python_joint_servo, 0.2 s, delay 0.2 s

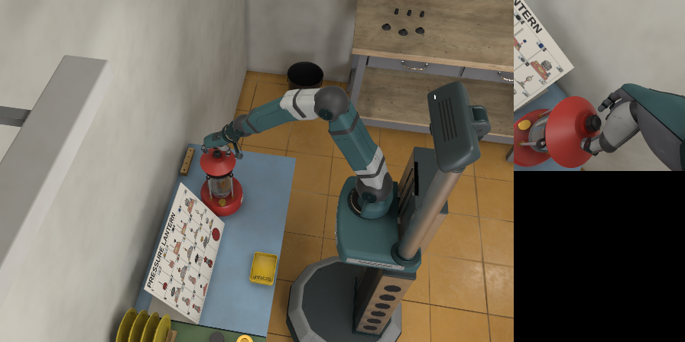R joints 16 26 110 6 -20, 611 -151 323, 0 -21 -98, 100 0 0, 40, tips 15 9 124, 15 84 125, 6 44 74. Torso joints 785. Base. Camera 280 920 1763, 10 -57 -81, -99 -16 0
arm.servo_j([0.273, 0.447, 1.923, 0.100, -0.341])
arm.gripper.move(0.040)
arm.move_thumb(0.015, 0.009, 0.124)
arm.move_index(0.015, 0.084, 0.125)
arm.move_middle(0.006, 0.044, 0.074)
torso.move(0.785)
base.move(0.000, 0.000, 0.000)

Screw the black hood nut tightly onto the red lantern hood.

arm.servo_j([0.272, 0.447, 1.923, 0.100, -0.341])
arm.gripper.move(0.031)
arm.move_thumb(0.015, 0.014, 0.124)
arm.move_index(0.015, 0.076, 0.125)
